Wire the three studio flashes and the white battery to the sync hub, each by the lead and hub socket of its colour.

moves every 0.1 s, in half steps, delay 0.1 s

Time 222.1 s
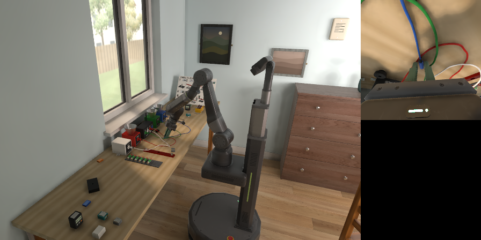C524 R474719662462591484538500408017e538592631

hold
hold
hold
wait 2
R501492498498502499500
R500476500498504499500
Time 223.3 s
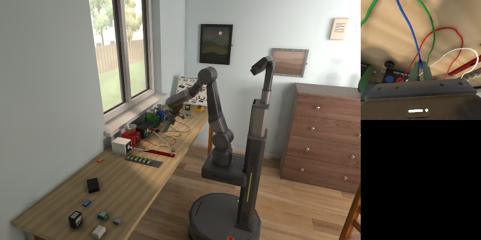C524 R472706664461591486527497404011e545589627

R486486529501534502500
R486498529503534503500
R485500531503536503500
R486500529503536503500
R488500530503534503500
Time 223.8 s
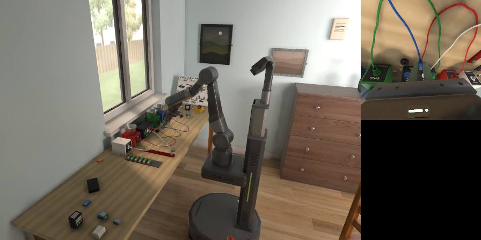C524 R468702672456590501494498400011e547588626

R488500528503532503500
R489500526501530502500
R483506522502522501500
R476512520502516501500
R470520517502510501500
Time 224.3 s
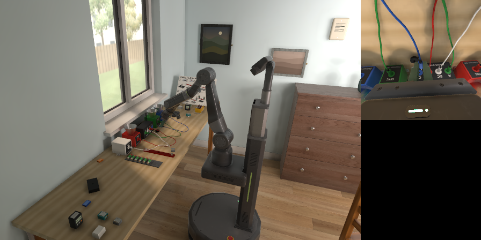C524 R463703680457589513469500405011e543590627

R470522512
R475518510
R481512507
R491506502
R498502499
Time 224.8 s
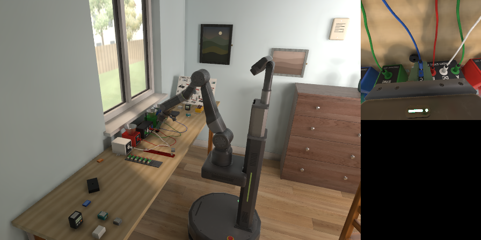C524 R456708683457589515466500406011e535593630

hold
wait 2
R500498500
R495498503
R492498506
R492498506
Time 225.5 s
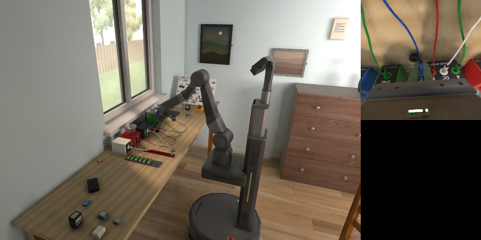C524 R455709683457589515466500406011e534594630

R492498506
R492498506
R492498506
R493498504
R493498502
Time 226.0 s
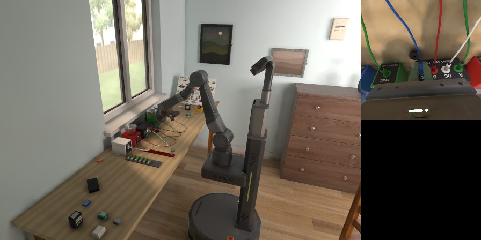C524 R453709685457589515467500406011e532595632

R493498502
R491498504
R491498504
R491498502
R489498503
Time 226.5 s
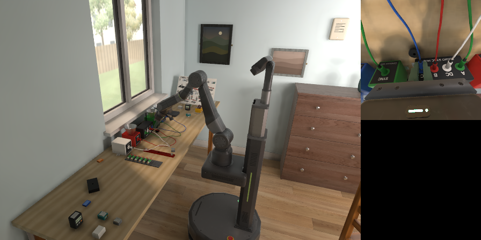C524 R451708686458589515467500406011e530596632

R484498504
R484498506
R484498506
R481500507
R479500507
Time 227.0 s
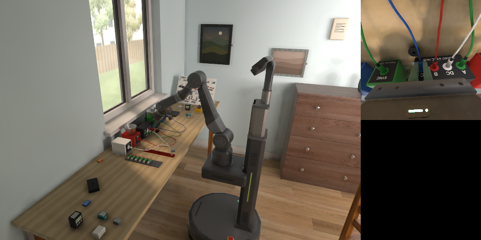C524 R449708686459590515467500406011e529597633

hold
hold
hold
R493498502
R498500501501500504514
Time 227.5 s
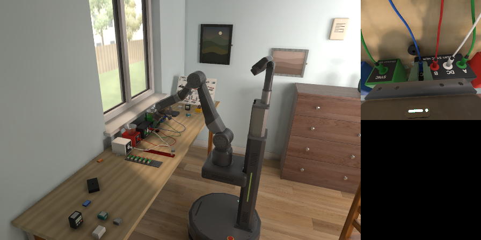C524 R448708687459590515466500406011e528597633

R498498499
hold
hold
hold
hold
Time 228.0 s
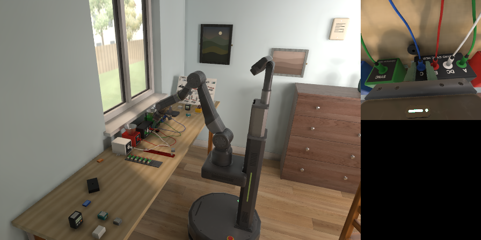C524 R448708687458589515466500406025e528597633

hold
R509486498
R516472494
R527456491
R540446492500504500506
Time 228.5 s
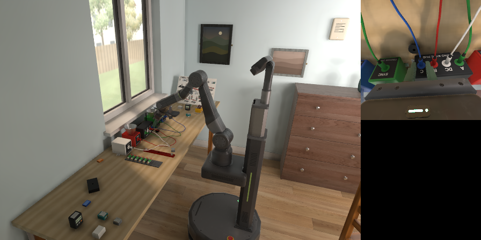C524 R450705686457589515466500406025e531595632

R566450500500514500500
R592462505500522500511
R605474511501528498500
R611480512499530498508
R613482513499530498500
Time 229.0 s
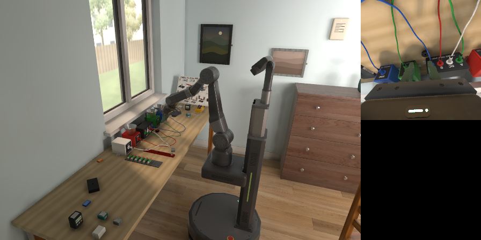C524 R471694687461589522451500413041e548588625

R615480513499532498506
R615480513499532498500
R612482515499530498505
R610484514501530498500
R604484512501530498503
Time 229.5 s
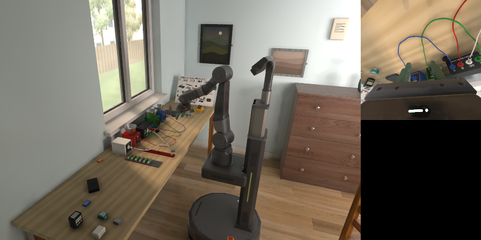C524 R501689692469590531428499430052e567584617

R590484511499526498500
R572488510499520498500
R550492506501514498500
R532494503501508498500
R516496502501504498500
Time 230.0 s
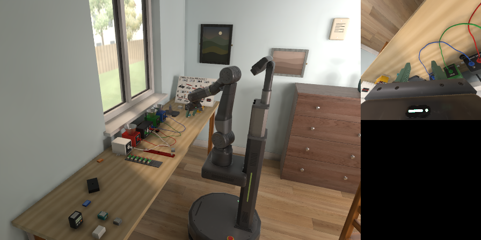C524 R521686694476590536416500445055e577584608

R504500501
hold
hold
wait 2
R500496500
R500488500e500490500
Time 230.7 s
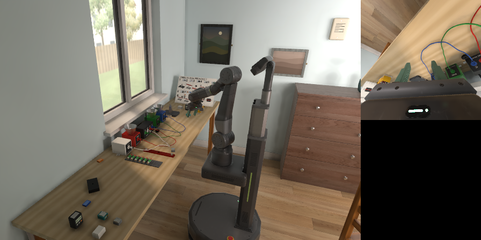C524 R522686694477591536416500446055e578584608

R501478498e499476502
R501468498e498464501
R500458500e500460500
R500448500e503458497
R500446500e505458495
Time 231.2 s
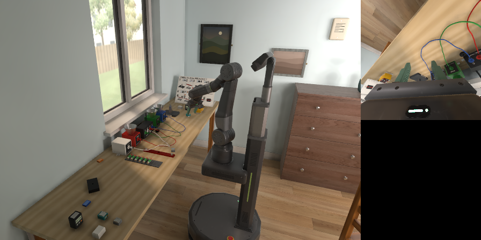C524 R523679694477591536416500446055e578577607

R500452500e502458499
R500458500e500458500
R498458499e500458500
R498460499e499458502
R500460500e499458502
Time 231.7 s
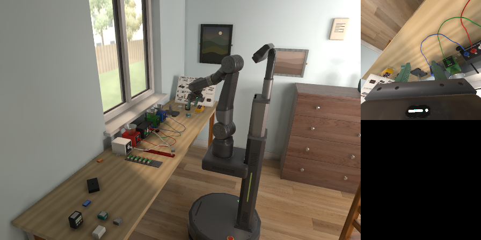C524 R523666694477591536416500446055e579566607

R501458498e500458500
R501458498e500458500
R500458500e500458500
R500460500e499458502
R500458500e499458502
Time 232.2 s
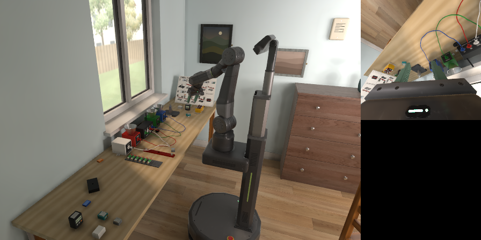C524 R523655694477591536416500446055e579554607

R498458499e499458502
R498458499e499458502
R501458498e500458500
R501462498e498458501
R500472500e494460507
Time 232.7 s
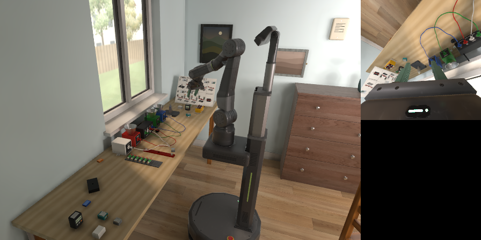C524 R523644694477591536416500446055e578543607

R500484500e494474507
hold
hold
hold
B500497500
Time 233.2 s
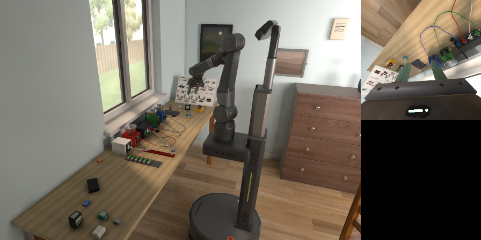C524 R523640694477591536416500446055e578537608

B500492500
B500484500
B500476500
B500469500
B500462500
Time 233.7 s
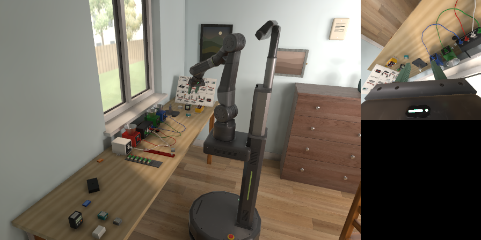C524 R525640700477590536416500446055e580537614

B501456500
B501451500
B501446500
B500441500
B500436500
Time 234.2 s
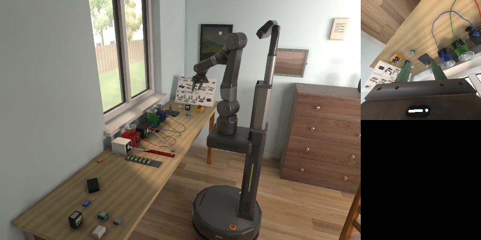C524 R532640723477590536416500446055e588537637

B500433500
B501431500
B501429500
B501428500
B500427500
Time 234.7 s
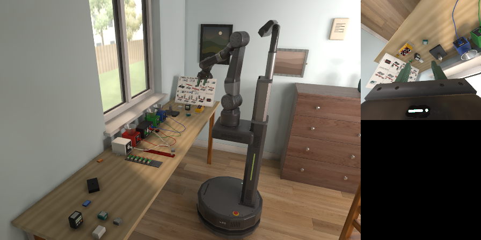C524 R544640757477591536416500446055e600537671

B500428500
B501429501
B501431501
B501433500
B500437500
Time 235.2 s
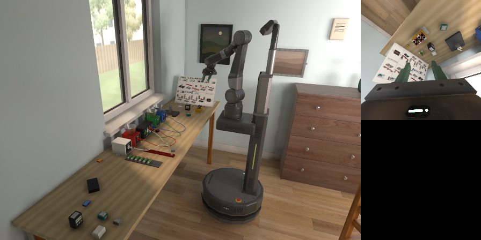C524 R557640794477591536416500446055e612537707

B500441500
B500446500
B501451500
B501457500
B500463500
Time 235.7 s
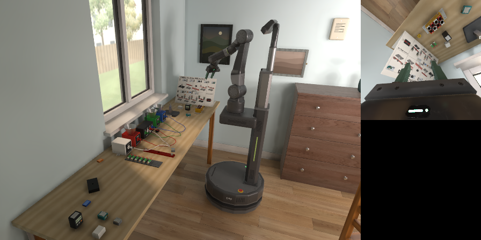C524 R567640823477591536416500446055e622537736

B500470500
B500477500
B500485500
B500492500
hold
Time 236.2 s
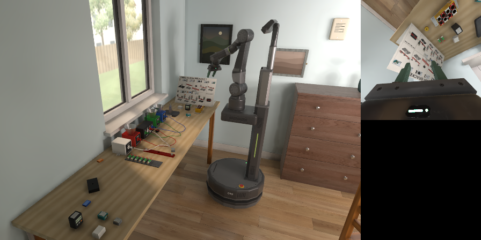C524 R572640837477591536416500446055e627537751

hold
hold
hold
R495500511498496501500
R487502523495492503500
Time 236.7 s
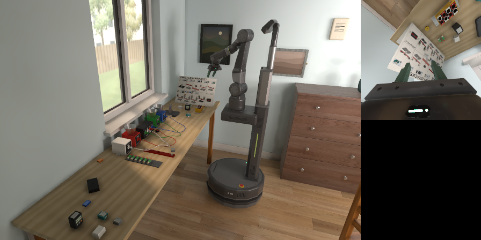C524 R572640838477591536416500446055e627537751

R480504542492488506500
R472504555489482509500
R466504571487478511500
R460504582482474512500
R456504590482470514500
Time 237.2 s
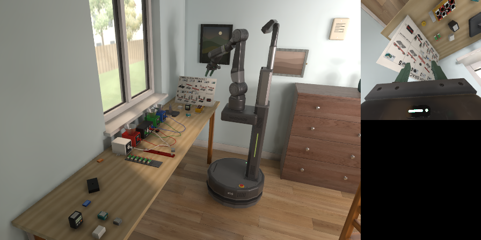C524 R566641850467591524424490435055e617538764

R456504592482470514497
R458504590482470514500
R458504590482470514500
R459504588483472516500
R459504586483472516500
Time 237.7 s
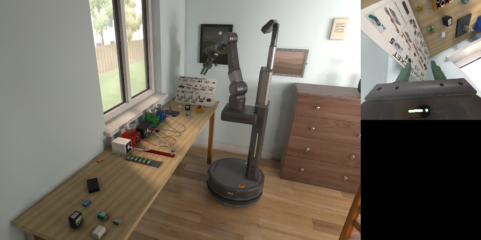C524 R554642875454589496447469421052e604548796

R461504580484472514500
R464508571484476512495
R470524541489482509500
R478540513494488507497
R483546487497494503500
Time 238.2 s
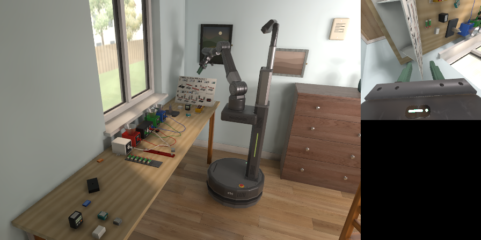C524 R544646894448581472470452417047e596568824

R489550474
R492552469
R493548471502500501496
R494536478
R497524482
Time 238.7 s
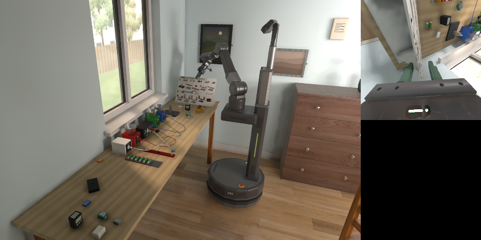C524 R541660889447579469474450417040e593571826

R499512489
hold
hold
R501498496500500500460
hold
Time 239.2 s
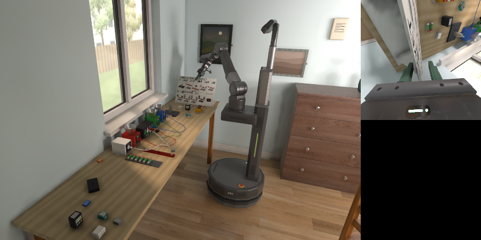C524 R540663887447579469474451417040e592571825

hold
hold
hold
R502496499
hold
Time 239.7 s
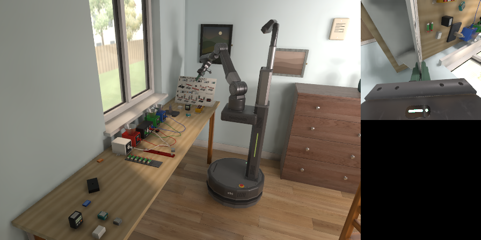C524 R540663887448580470474451417003e592571825

hold
hold
R501496496
hold
R502494494
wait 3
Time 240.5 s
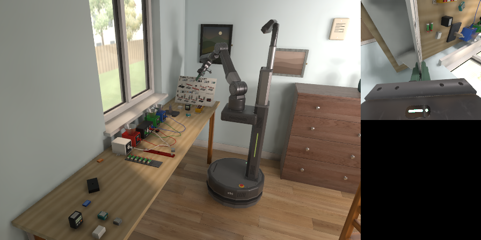C524 R540663887448580470473451417003e592570825

R501486498
R501474496
R501458496
R502444499
R502430499
R502418494
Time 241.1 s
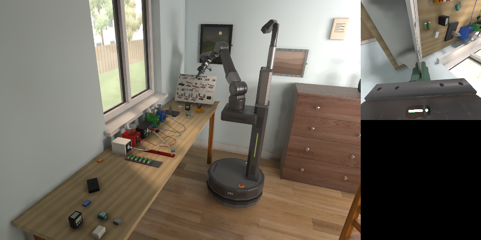C524 R540655887448580469473451417003e593568823

R500408477499496502500
R502408455499490502500
R502430424499482502500
R502456397500474500500
R501476384500470500500
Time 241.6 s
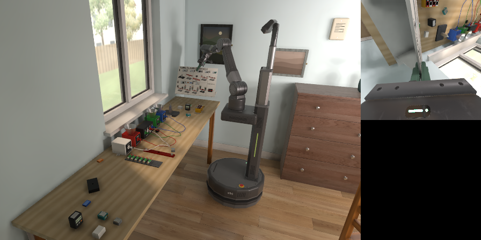C524 R540634878450579466480451415003e597559812

R502486382500470500500
R502490380498470501500
R498490379498470501500
R496490381498468499500
R491492381500468500500
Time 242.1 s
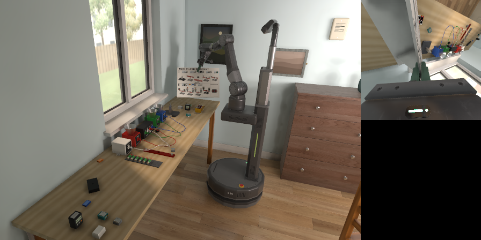C524 R540631847461579453504451413003e599548795

R487492384500468500500
R484492386498468499500
R480494384498468499500
R476496385498468501500
R473496389499468502500
